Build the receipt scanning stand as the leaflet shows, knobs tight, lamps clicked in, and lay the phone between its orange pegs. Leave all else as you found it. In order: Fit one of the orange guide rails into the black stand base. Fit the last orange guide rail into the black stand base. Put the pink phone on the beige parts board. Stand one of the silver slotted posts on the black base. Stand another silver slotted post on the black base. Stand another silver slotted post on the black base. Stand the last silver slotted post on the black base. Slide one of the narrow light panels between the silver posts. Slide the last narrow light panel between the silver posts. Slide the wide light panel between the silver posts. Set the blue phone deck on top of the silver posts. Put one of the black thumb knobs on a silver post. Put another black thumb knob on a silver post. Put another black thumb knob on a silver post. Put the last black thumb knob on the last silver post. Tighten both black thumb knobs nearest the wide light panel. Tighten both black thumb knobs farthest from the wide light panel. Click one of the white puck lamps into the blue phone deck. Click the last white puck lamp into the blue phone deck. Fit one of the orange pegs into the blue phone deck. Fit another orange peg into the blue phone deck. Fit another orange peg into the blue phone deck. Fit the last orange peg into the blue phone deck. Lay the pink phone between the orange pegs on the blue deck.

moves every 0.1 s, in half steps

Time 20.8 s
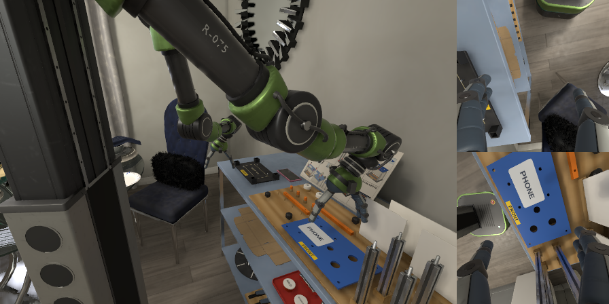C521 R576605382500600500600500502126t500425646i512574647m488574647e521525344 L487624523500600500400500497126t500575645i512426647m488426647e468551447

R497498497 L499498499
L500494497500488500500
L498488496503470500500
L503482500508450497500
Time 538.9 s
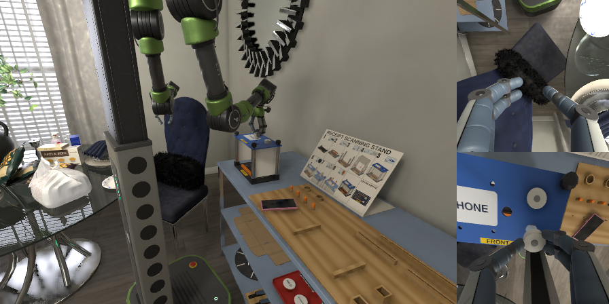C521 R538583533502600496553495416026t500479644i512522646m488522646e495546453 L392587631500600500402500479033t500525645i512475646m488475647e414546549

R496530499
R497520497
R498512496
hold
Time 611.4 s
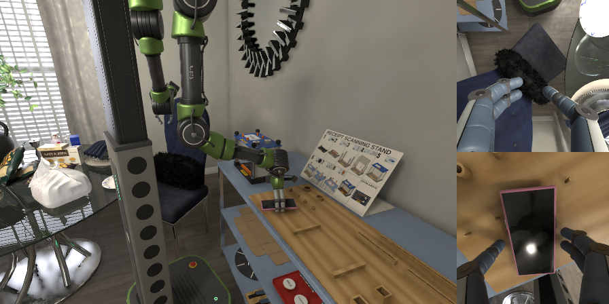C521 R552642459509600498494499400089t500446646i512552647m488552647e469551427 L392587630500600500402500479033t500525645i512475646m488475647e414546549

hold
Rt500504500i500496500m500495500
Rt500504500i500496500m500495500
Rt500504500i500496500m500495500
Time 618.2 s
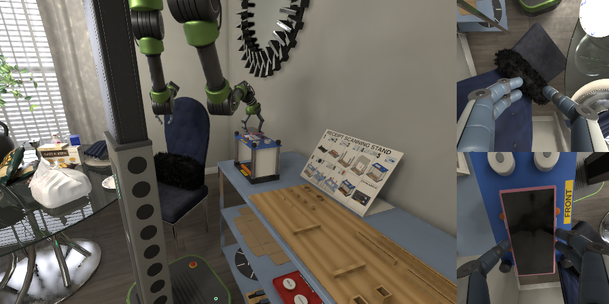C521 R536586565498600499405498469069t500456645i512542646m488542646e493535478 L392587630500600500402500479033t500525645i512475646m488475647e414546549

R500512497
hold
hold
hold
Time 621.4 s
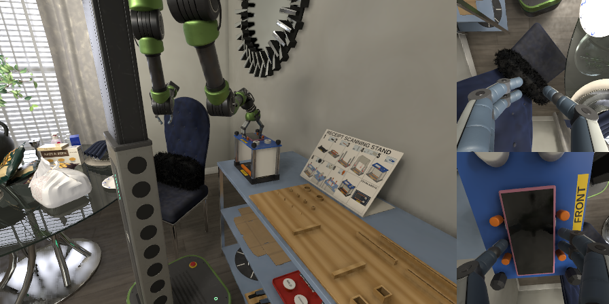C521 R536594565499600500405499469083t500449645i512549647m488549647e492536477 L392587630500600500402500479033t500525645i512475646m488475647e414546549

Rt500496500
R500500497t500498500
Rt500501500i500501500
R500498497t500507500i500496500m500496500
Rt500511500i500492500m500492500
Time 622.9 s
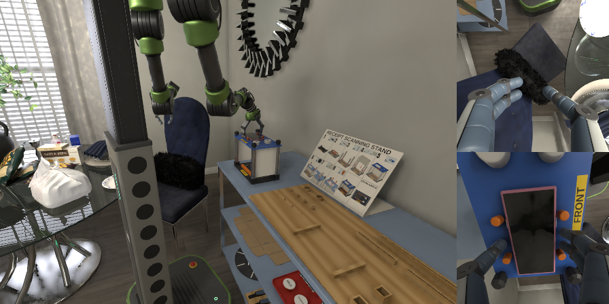C521 R536593564499600500405499469085t500448645i512550647m488550647e492536477 L392587631500600500402500479033t500525645i512475646m488475647e414546549

R500434459
R500424424
R502426392
R502430373
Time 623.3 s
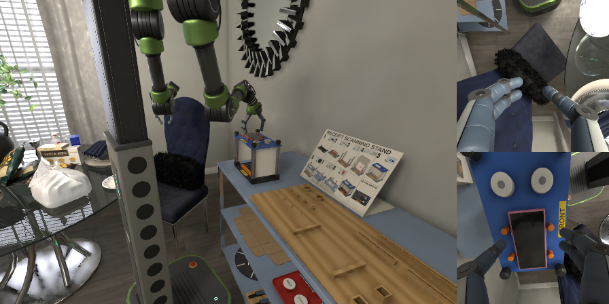C521 R536583556499600500405499469085t500448645i512550647m488550647e491540469 L392587631500600500402500479033t500525645i512475646m488475647e414546549

R503436374
R502444384
R501454405
R500464426
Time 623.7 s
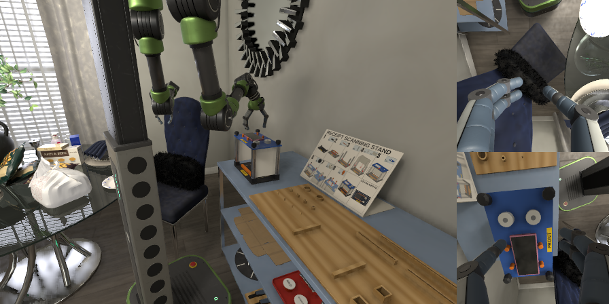C521 R536574537499600501405499469085t500448645i512550647m488550647e488546457 L392586630500600500402500479033t500525645i512475646m488475647e414546549

R500474448
hold
hold
hold
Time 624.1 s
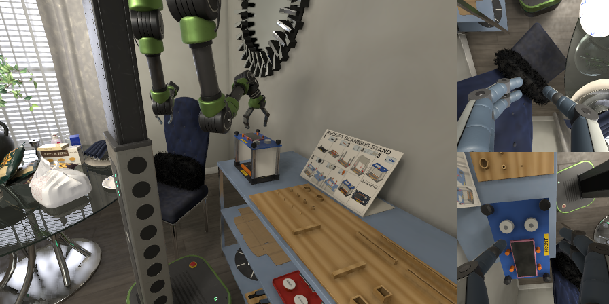C521 R537571532499600500405499469085t500448645i512550647m488550647e487547453 L392587631500600500402500479033t500525645i512475646m488475647e414546549

hold
hold
hold
hold
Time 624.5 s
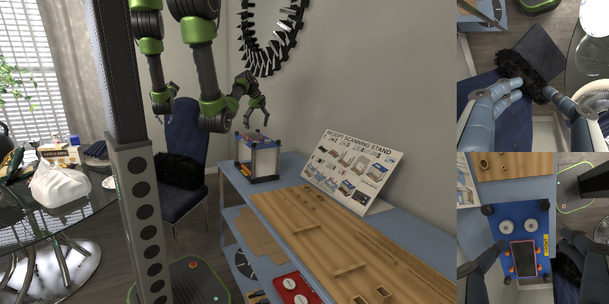C521 R537571532499600500405499469085t500448645i512550647m488550647e487547453 L392587631500600500402500479033t500525645i512475646m488475647e414546549

hold
hold
hold
hold
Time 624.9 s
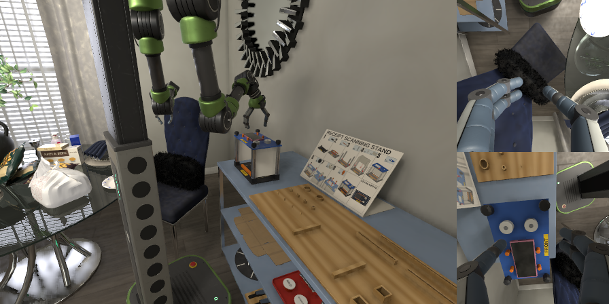C521 R537571532499600500405499469085t500448645i512550647m488550647e487547453 L392587630500600500402500479033t500525645i512475646m488475647e414546549

done
